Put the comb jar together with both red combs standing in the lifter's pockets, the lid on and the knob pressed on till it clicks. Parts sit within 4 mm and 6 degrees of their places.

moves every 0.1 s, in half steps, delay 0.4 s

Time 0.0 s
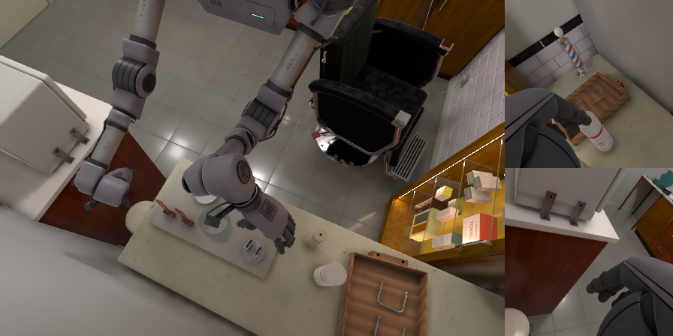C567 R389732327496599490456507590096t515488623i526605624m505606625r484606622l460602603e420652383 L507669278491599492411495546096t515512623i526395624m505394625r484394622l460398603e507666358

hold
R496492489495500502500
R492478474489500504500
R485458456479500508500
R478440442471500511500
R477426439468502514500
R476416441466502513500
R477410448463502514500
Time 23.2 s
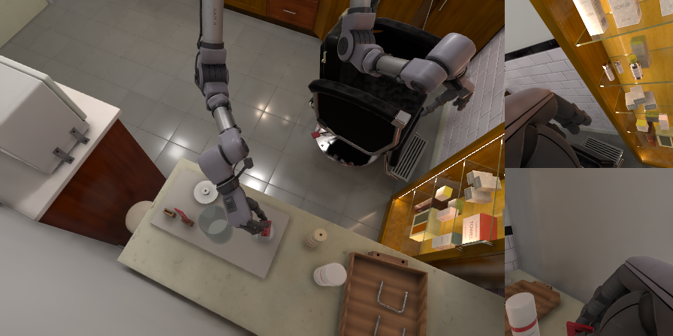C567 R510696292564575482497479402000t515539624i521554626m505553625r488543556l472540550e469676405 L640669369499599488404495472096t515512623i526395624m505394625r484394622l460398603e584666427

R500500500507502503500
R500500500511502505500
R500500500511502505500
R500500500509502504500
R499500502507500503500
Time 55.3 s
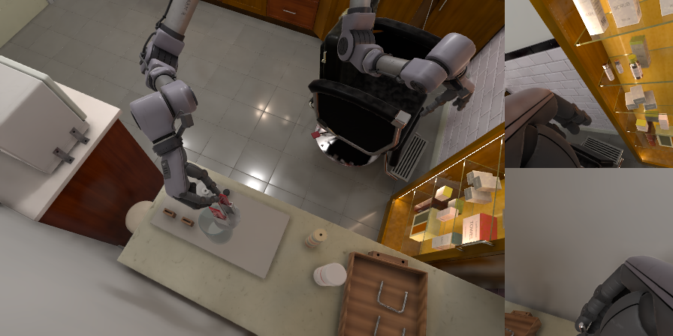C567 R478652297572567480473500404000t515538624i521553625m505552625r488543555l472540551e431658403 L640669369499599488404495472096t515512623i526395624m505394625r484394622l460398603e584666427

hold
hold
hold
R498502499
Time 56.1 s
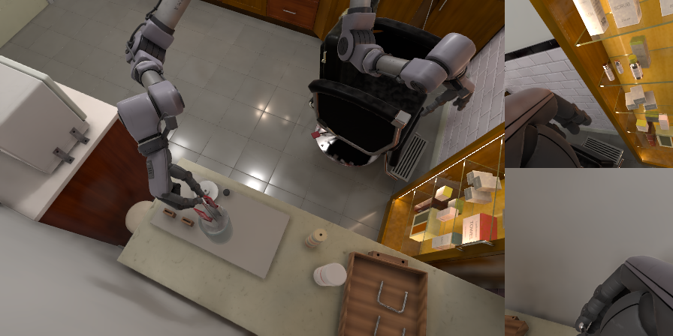C567 R470654297571567477469500405000t515538624i521553625m505552625r488543555l472540551e423654406 L640669369499599488404495472096t515512623i526395624m505394625r484394622l460398603e584666427

R493514497
R493514495
R495510498
R496508498
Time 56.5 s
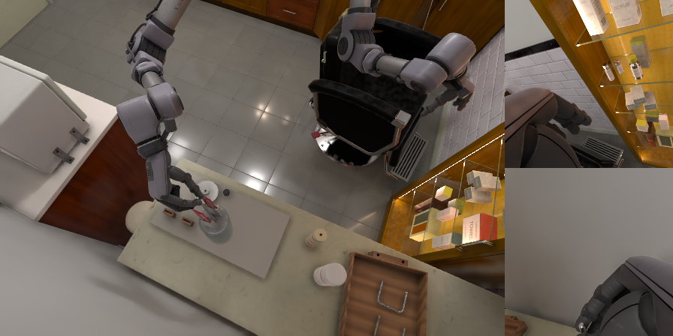C567 R469656297571567477469500405000t515538624i521553625m505552625r488543555l472540551e423654407 L640669369499599488404495472096t515512623i526395624m505394625r484394622l460398603e584666427

R496506498
R496504498
hold
Rt501510497m500497499
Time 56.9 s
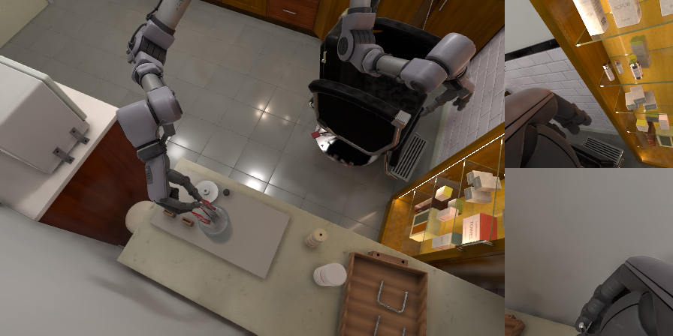C567 R468659296571567477469500405000t515538624i521553625m505552625r488543555l472540551e424655407 L640669369499599488404495472096t515512623i526395624m505394625r484394622l460398603e584666427

hold
R500500500
R502514501
R505534502499500502500
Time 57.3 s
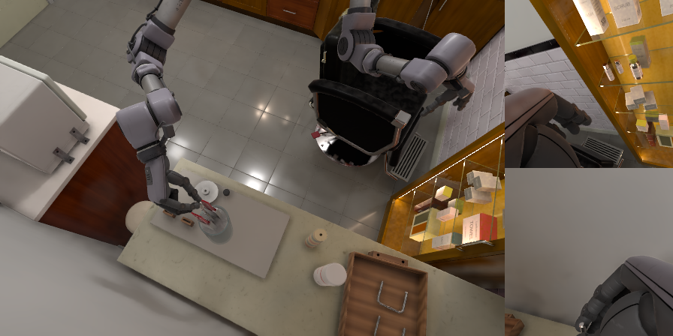C567 R467660296571567477469500405000t515538624i521553625m505552625r488543555l472540551e424655407 L640669369499599488404495472096t515512623i526395624m505394625r484394622l460398603e584666427

R509558504500500504500
R512576503502500505500
R514586504504502506500
R512590503502502505500
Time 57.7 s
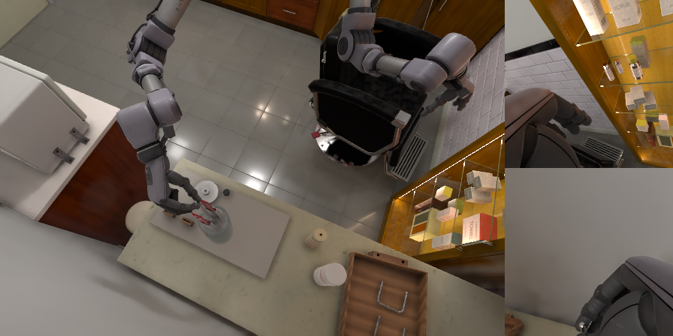C567 R467661296571567477469500405000t514539624i521554625m505553625r488543555l472540551e424655408 L640669369499599488404495472096t515512623i526395624m505394625r484394622l460398603e584666427

R509588504502502505500
R505584502
R504576502499500502500
R502570501499500502500
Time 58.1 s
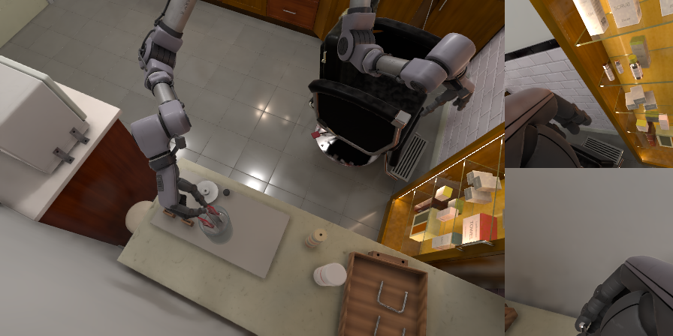C567 R469676297568570478469500405000t514539624i521554625m505553625r488543555l472540551e430663410 L640669369499599488404495472096t515512623i526395624m505394625r484394622l460398603e584666427

R500556500
R501536498
R499522497m500495498
R498516499
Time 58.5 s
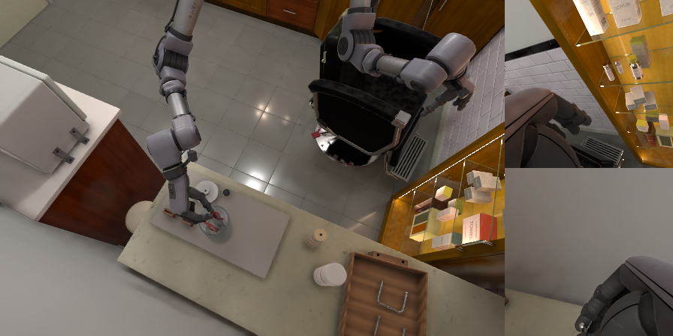C567 R471693297566572478469500405000t514539624i521554625m505553625r488543555l472540551e437670413 L640669369499599488404495472096t515512623i526395624m505394625r484394622l460398603e584666427

hold
hold
hold
R502502501t502508497i500498499m500496498
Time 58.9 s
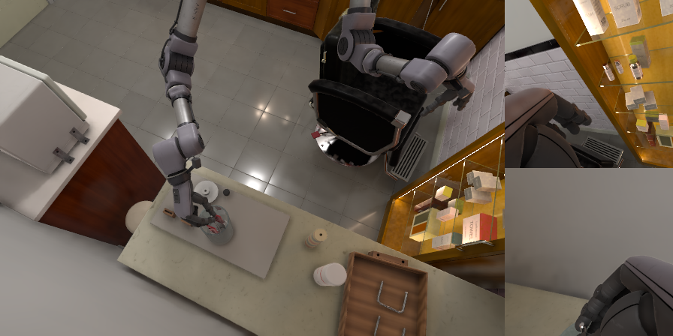C567 R471703297566572478468500405000t514539624i521554625m505553625r488543555l472540551e441672413 L640669369499599488404495472096t515512623i526395624m505394625r484394622l460398603e584666427

Rt501496501i501512503m500491491r500500501
Rt500475503i503531504m500486474r500499503l500500501
Rt499466502i504539502m500489459r500499505l500499504
Rt500461499i504537497m500497460r500500507l501498507
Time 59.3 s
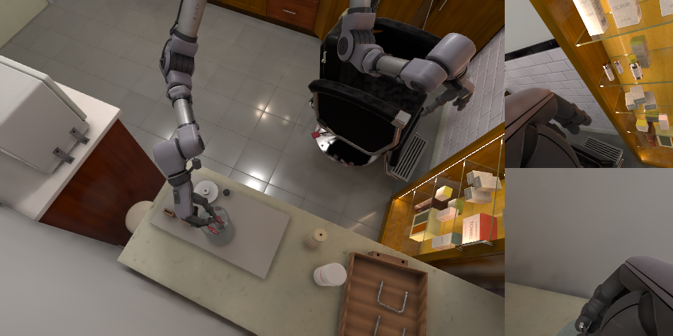C567 R471704297566572478468500405000t514538624i521554625m505553625r488543555l472540551e441672413 L640669369499599488404495472096t515512623i526395624m505394625r484394622l460398603e584666427

Rt501472497i503524495m500503477r500499506
Ri501513497r500499505l500499504
Rt500491498m500502496r500498503l500500502
Ri500501500r500499502
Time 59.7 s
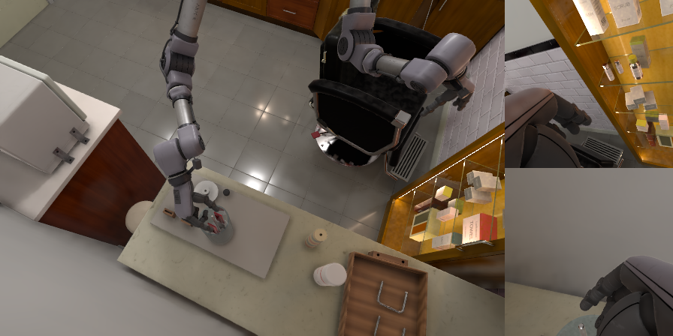C567 R471704297566572478468500405036t515512627i524587628m505539591r488542559l473539553e442672413 L640669369499599488404495472096t515512623i526395624m505394625r484394622l460398603e584666427

Rl500500501
hold
hold
hold
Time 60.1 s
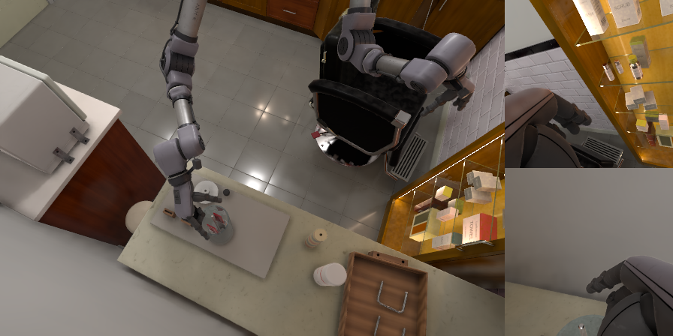C567 R471704297566572478468500405070t515490624i526606624m505543575r489540565l473538559e442672413 L640669369499599488404495472096t515512623i526395624m505394625r484394622l460398603e584666427

hold
hold
hold
R497500503t500503501
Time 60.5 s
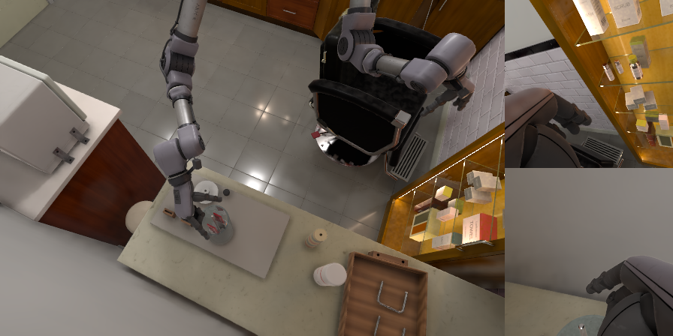C567 R471704297566572478468500405071t515488623i526605625m505544574r489540566l473538559e442672413 L640669369499599488404495472096t515512623i526395624m505394625r484394622l460398603e584666427

R483496510500498500500t500508501i500496501
R465492520503496499500t500511501i499493501
R442494533503492499500t500512501i499490501
R426502548503490499500t500511500i499490500
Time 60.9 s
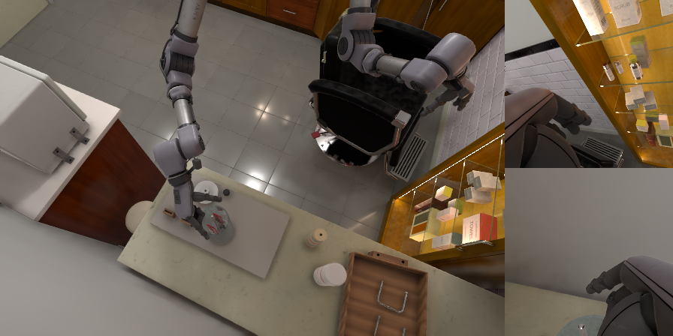C567 R471704297566572478468500405071t515488623i526605625m505544574r489540566l473538559e442672413 L640669369499599488404495472096t515512623i526395624m505394625r484394622l460398603e584666427

R425522561504488500500t500511500i499490500
R432544569505488498500t500511500i499490500
R450566568503488497500t500506500i499490500
R468580562503490499500t500505500i499489500
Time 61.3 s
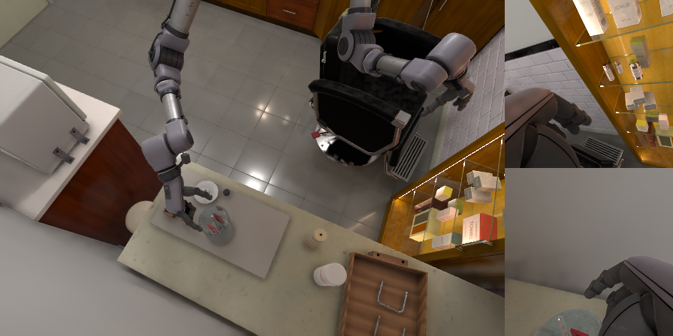C567 R462703302567572481472501404054t515500625i525596626m505544574r489540566l473538559e433669416 L640669369499599488404495472096t515512623i526395624m505394625r484394622l460398603e584666427

R484590556503492499500i500496500
R491596555504492500500i500496500
R499596552504490500500i500498500
R502598549504488500500t500502500
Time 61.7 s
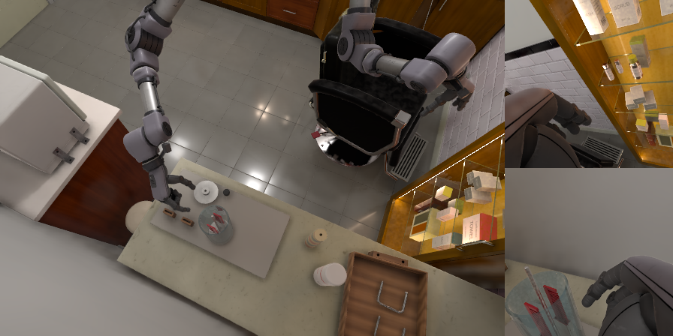C567 R450713316569572489480504402037t515512625i524583626m505544574r489540566l473538559e418659425 L640669369499599488404495472096t515512623i526395624m505394625r484394622l460398603e584666427

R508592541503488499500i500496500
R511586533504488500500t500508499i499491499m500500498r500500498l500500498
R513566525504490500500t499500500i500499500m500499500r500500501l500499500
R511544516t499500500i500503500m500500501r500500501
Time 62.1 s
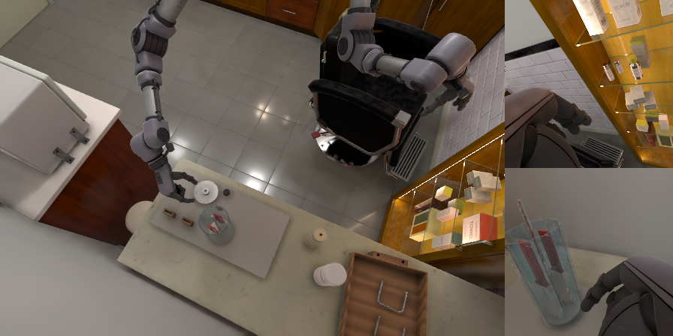C567 R449733328570571495486507401032t515514625i523578626m505544574r489540566l473538559e420663429 L640669369499599488404495472096t515512623i526395624m505394625r484394622l460398603e584666427

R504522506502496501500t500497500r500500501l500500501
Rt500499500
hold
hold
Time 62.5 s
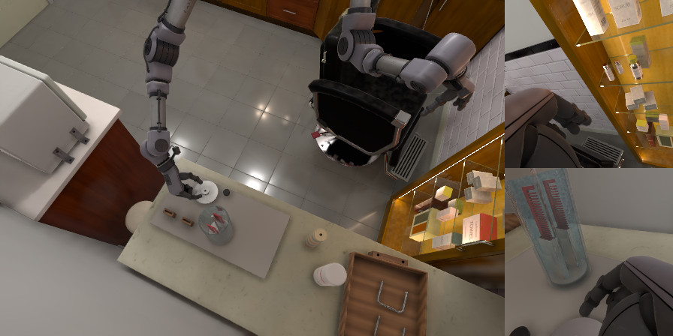C567 R451749334571571502494509401025t515518624i523573626m505543573r489540566l473537559e428669426 L640669369499599488404495472096t515512623i526395624m505394625r484394622l460398603e584666427

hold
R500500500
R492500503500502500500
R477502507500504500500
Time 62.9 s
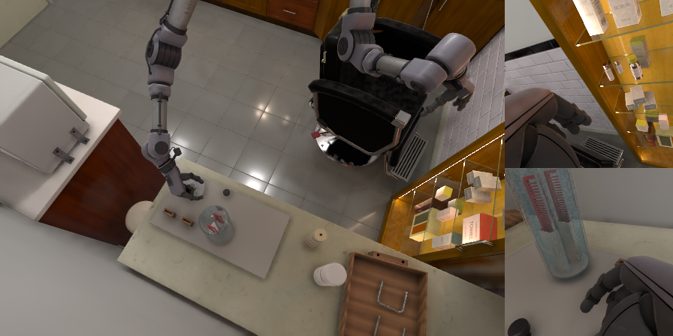C567 R451751335571571503495510401029t515516624i523577626m505544575r489540566l473538559e430670424 L640669369499599488404495472096t515512623i526395624m505394625r484394622l460398603e584666427

R459500514500506500500
R444500519500508500500
R444500519500508500500
R456500515500506500500
R474500508500504500500
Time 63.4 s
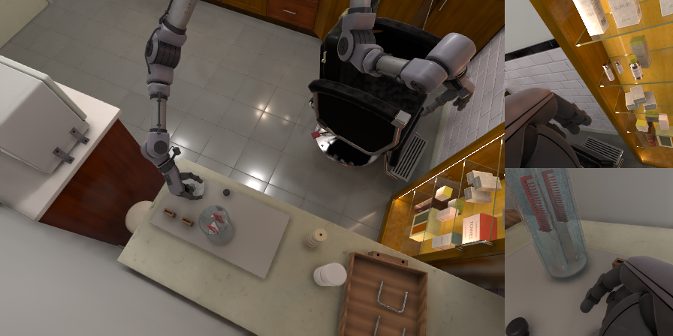C567 R449751336571571502494510401030t515516624i523577626m505544575r489540566l473538559e429669425 L640669369499599488404495472096t515512623i526395624m505394625r484394622l460398603e584666427

hold
hold
R502500501
hold
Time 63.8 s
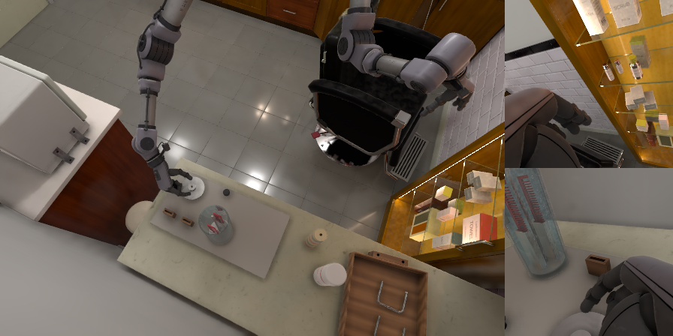C567 R440751339570571499489510401030t515516624i523577626m505544575r489540566l473538559e424666426 L640669369499599488404495472096t515512623i526395624m505394625r484394622l460398603e584666427

R504506502t500504500i500496500
R511516500t500505500i499495500
R515522500t500505500i499495500
R515524500t500505500i499495500
R511518500t500504500i499495500
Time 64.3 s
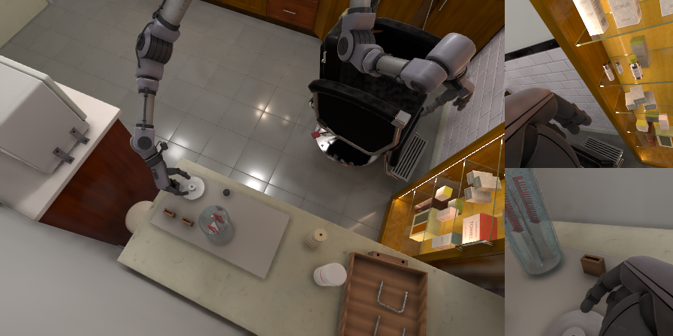C567 R438751339570571498488510401030t515516624i523577626m505544575r489540566l473538559e423666426 L640669369499599488404495472096t515512623i526395624m505394625r484394622l460398603e584666427

Rt500504500i499495500
Rt500504500i499494500
Rt500504500i499494500
Rt500505500i500499500
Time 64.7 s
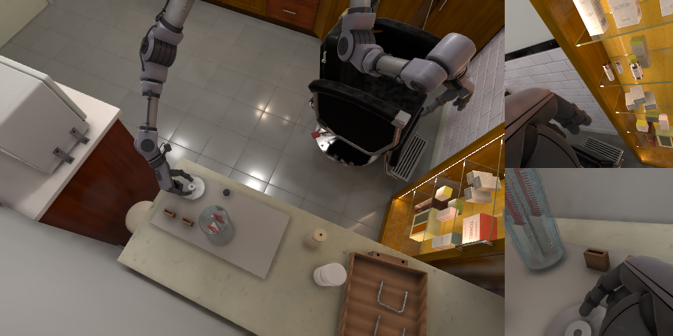C567 R440755340571571498488510401021t515521624i523571626m505544575r489540566l473538559e427668424 L640669369499599488404495472096t515512623i526395624m505394625r484394622l460398603e584666427

Rt500504499i499495498m500500499
Rt501510497i499489496m500500497r500500497l500500498
Rt502516495i499482494
Rt502517495m500500497r500500497l500500497
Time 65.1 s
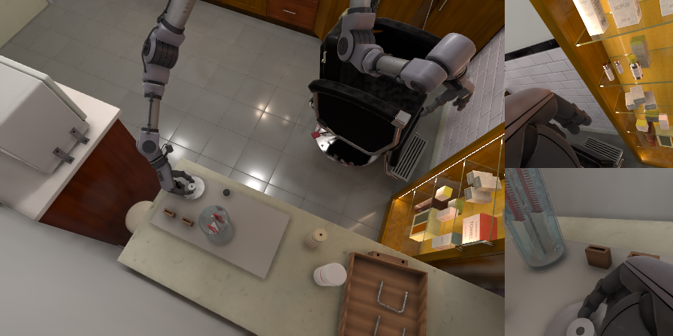C567 R441756340571571498488510401015t515525625i522566626m505544575r489540566l473538559e428668424 L640669369499599488404495472096t515512623i526395624m505394625r484394622l460398603e584666427

R498492499i499483494m500500497r500500497
R498480499m500500497r500500497l500500498
R498472499m500500497r500500497l500500498
R500470500m500500497r500500497l500500498
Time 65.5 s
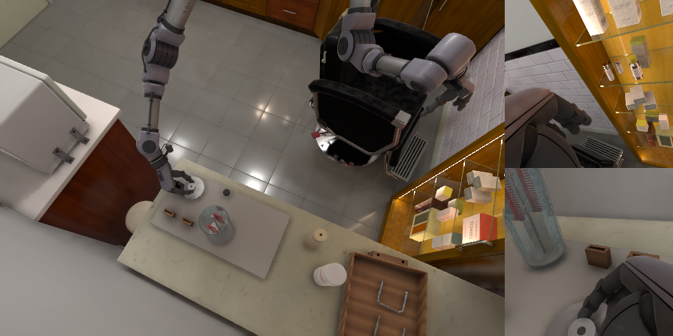C567 R441756340570571498488510401012t515527624i522564625m505544572r489540564l473538558e428668424 L640669369499599488404495472096t515512623i526395624m505394625r484394622l460398603e584666427

R502476501t504514497i499485495m500500497l500500498
Rt504516496i498483494m500500497r500501497l500501498
Rm500500497l500501498
Rm500500497l500501498
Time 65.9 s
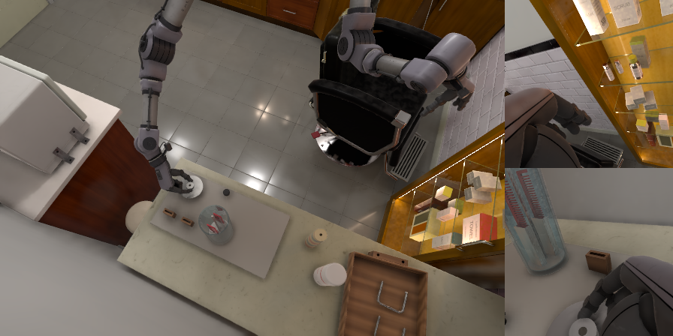C567 R440752340570571498488510401012t513527624i522564625m505544568r489540560l473538555e425667427 L640669369499599488404495472096t515512623i526395624m505394625r484394622l460398603e584666427

Rm500501498r500501499
R502488496500502500500
R504472491500504500500r500502499l500501499
R505448483500506500500
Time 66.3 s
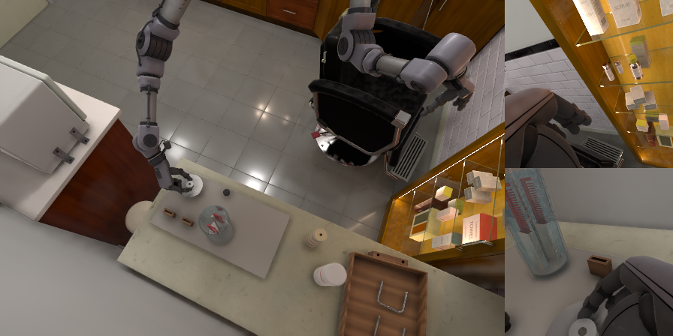C567 R441750340570571498488510401012t513527624i522564625m505544564r488541557l473538553e423666429 L640669369499599488404495472096t515512623i526395624m505394625r484394622l460398603e584666427

R511424476500510500500
R516406468501512498500
R522398464501512498500
R526398461501512498500
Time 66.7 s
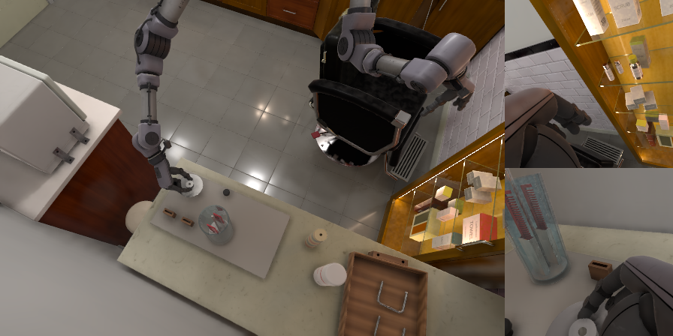C567 R441746339570571497486510402012t513527624i522564625m505545563r488543556l472539551e421665430 L640669369499599488404495472096t515512623i526395624m505394625r484394622l460398603e584666427

R528398458501514498500t505516495l500501500
R530404457501514498500
R534404454501514498500
R538408449501514498500
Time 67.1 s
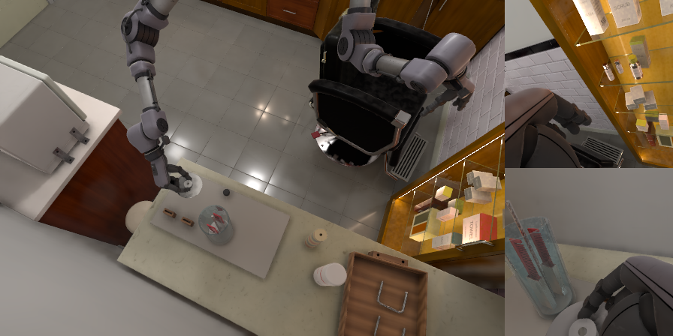C567 R445727332570571492478510403012t513527624i522564625m505545563r488543556l472540551e413658434 L640669369499599488404495472096t515512623i526395624m505394625r484394622l460398603e584666427

R540412443501514498500
R546420440501516498500
R553432434500518500500
R559456430500522500500
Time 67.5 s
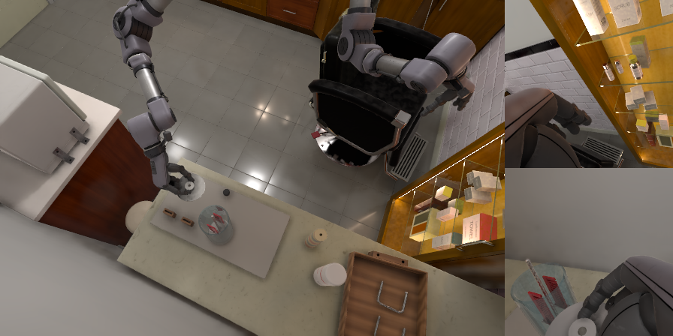C567 R450709324569571487470511405012t515527624i522564625m505545563r488543556l472540551e410653433 L640669369499599488404495472096t515512623i526395624m505394625r484394622l460398603e584666427

R560488428503524499500
R555512441503522499500
R540524459500516500500
R520522478500510500500
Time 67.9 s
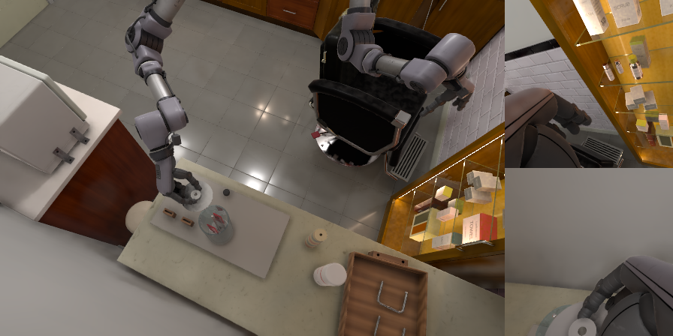C567 R461691309567571478458512410012t515527624i522564625m505545563r488543556l472541551e418659425 L640669369499599488404495472096t515512623i526395624m505394625r484394622l460398603e584666427

hold
R501502498
hold
hold
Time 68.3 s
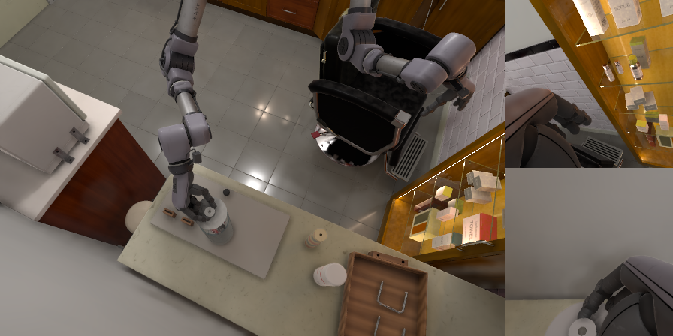C567 R471693298564571470446513417012t515527624i522564625m505545563r488543556l472541551e441672414 L640669369499599488404496472096t515512623i526395624m505394625r484394622l460398603e584666427

R499502502498500504500
R497506501496500505500
R499514502
R500520500
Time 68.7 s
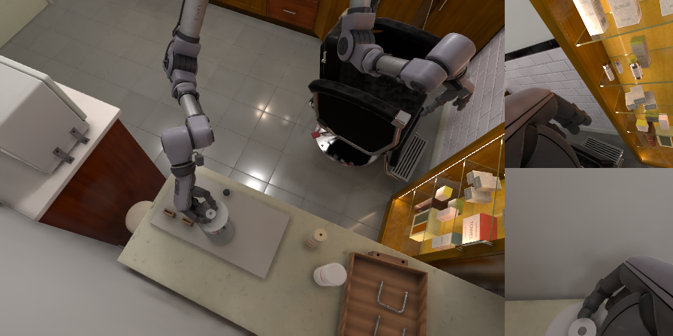C567 R471694298564571469445513417012t515527624i522564625m505545563r488543556l472541551e444673414 L640669369499599488404495472096t515512623i526395624m505394625r484394622l460398603e584666427

R500526500
R498532499
R498538499
R498540499
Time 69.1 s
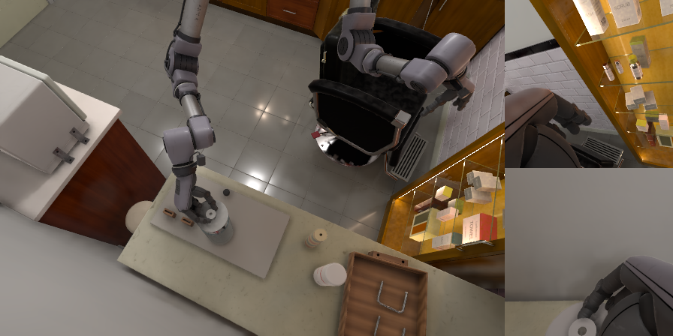C567 R471696298562571468445511417012t515527624i522564625m505545563r488543556l472541551e444674415 L640669369499599488404495472096t515512623i526395624m505394625r484394622l460398603e584666427

R500534500
R498524499
R500516500
R500514500
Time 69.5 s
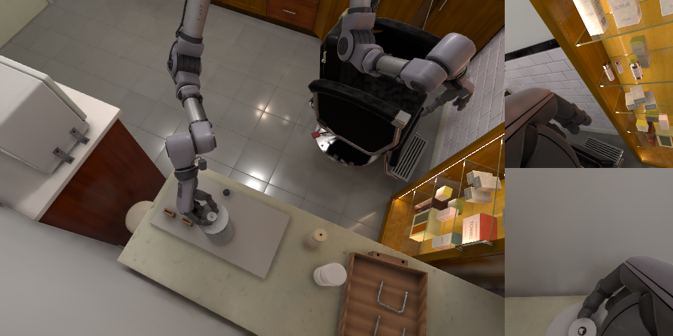C567 R471703298562571468445511417012t515527624i522564625m505545563r488543556l472541551e446675415 L640669369499599488404495472096t515512623i526395624m505394625r484394622l460398603e584666427

hold
hold
R500502500
hold
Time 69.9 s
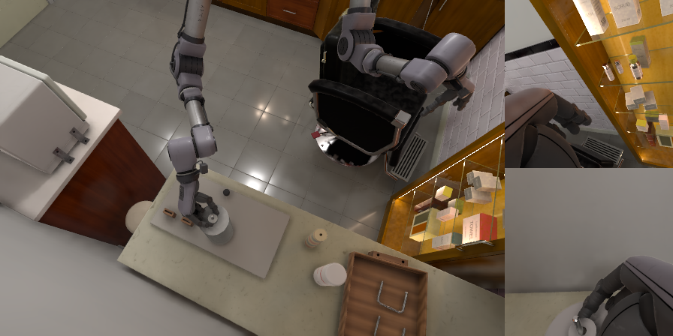C567 R471708298562571468445511417012t515527624i522564625m505545563r488543556l472541551e448676416 L640669369499599488404495472096t515512623i526395624m505394625r484394622l460398603e584666427

Rt502512497i499488496
Rt501504499i500496499
R500500500t500499500i500501500
hold
R500498500i500501500
R500496500t500499500i500501500
R497492501t500497500i500503500
R494484504t501493500i501508500m500499503r500499503l500499502
R489478506t500492500i501509500m500500506r500498506l501498505
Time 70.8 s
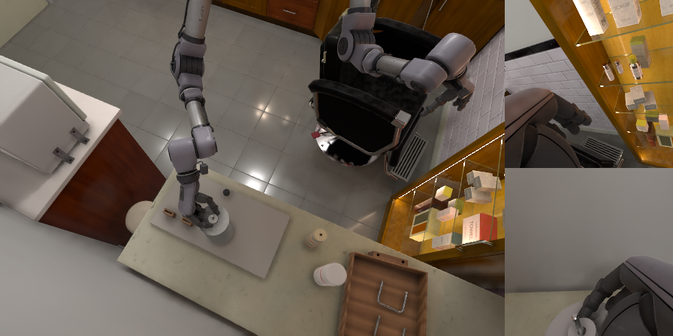C567 R471709297562571468445511417015t515525624i522565625m505545563r488543556l472541551e449677416 L640669369499599488404495472096t515512623i526395624m505394625r484394622l460398603e584666427

R477478512500496500500t500495500m500500506r500497507l501497505
R463478519498490499500m500500506r500498506l500498506
R444482538500484500500m500499505r500499504
R432488555500478500500m500499504r500500503l500500503
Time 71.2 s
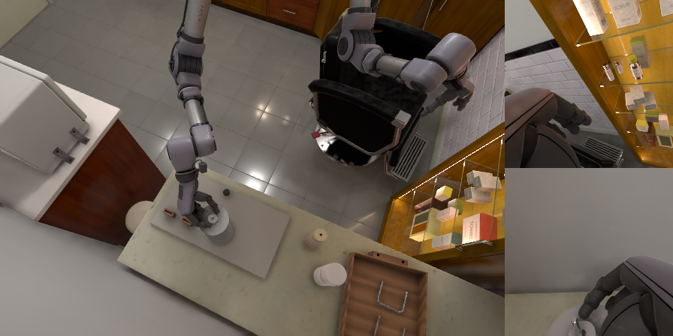C567 R470706298562571468445511417022t515521624i523571626m505544564r488542557l472540552e447676416 L640669369499599488404495472096t515512623i526395624m505394625r484394622l460398603e584666427

R443516569500474500500m500499503
R467548575500474500500
R497574571501476498500m500500501
R517586560501480498500
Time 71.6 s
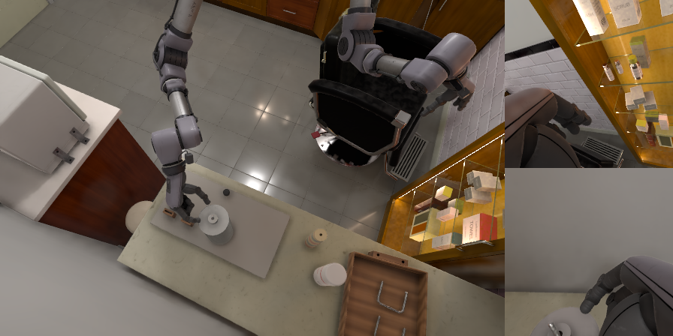C567 R461702304564571473452510413028t515517624i523575626m505544572r489540564l473537558e435672420 L640669369499599488404495472096t515512623i526395624m505394625r484394622l460398603e584666427

R530596551500482500500
R536598547500482500500
R539598541500482500500
R539596535500480500500
